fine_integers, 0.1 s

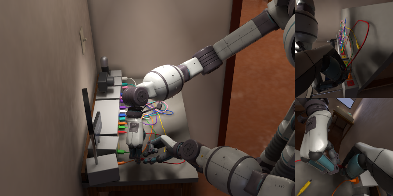R 611 294 82, 0 5 -100, -6 100 5, 0, tips 21 44 153, 25 71 155, 9 55 79. L 575 283 84, 81 16 -56, -26 96 -9, 3, tips 21 -41 153, 24 -75 155, 9 -54 93. Base. Camera 326 1274 1084, 19 -80 -57, -98 -21 -4
61072,29391,8192,927,-31357,-797,0,2148,4392,15278,2496,7109,15474,891,5503,7904,57468,28300,8378,-3321,21427,491,307,2132,-4109,15329,2392,-7494,15490,882,-5418,9289,0,0,0

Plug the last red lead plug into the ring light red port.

61046,29374,8166,928,-31343,-808,0,2229,5131,15041,2613,6257,15193,891,5504,7891,57407,28532,8123,-2478,22129,141,334,2199,-4070,15326,2347,-7544,15532,883,-5418,9300,-1,4,3
